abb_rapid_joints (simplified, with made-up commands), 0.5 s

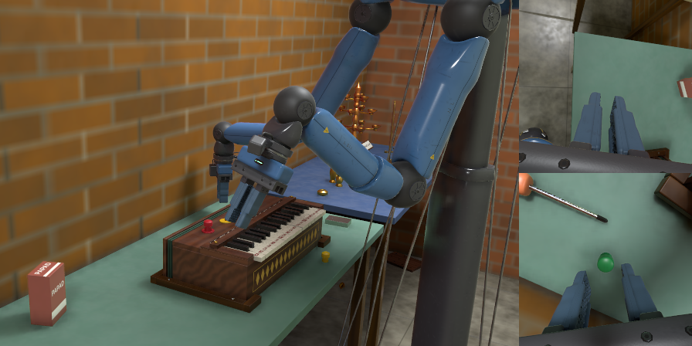R joints 49 20 64 0 -84 -44, 393 -570 70, 0 0 -100, 7 100 0, 38. L joints 10 15 114 0 -101 -150, 576 305 322, 46 8 -88, 58 -78 23, 15. Torso joints 785. Base. Camera 833 1236 677, -29 -92 -27, -96 29 4
T_ROB_R: MoveAbsJ [48.6,20.2,64.3,0.1,-84.4,-44.4], v10, fine, tool0;
T_ROB_R: g_MoveTo 38.0;
T_ROB_L: MoveAbsJ [10.2,15.0,114.1,0.0,-101.1,-150.3], v10, fine, tool0;
T_ROB_L: g_MoveTo 14.5;
Set_torso [784.7];
Set_base [0.0,0.0,0.0];

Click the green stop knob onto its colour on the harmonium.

T_ROB_R: MoveAbsJ [48.4,22.2,54.1,-0.1,-75.9,-43.8], v100, fine, tool0;
Set_base [-0.1,0.0,0.0];
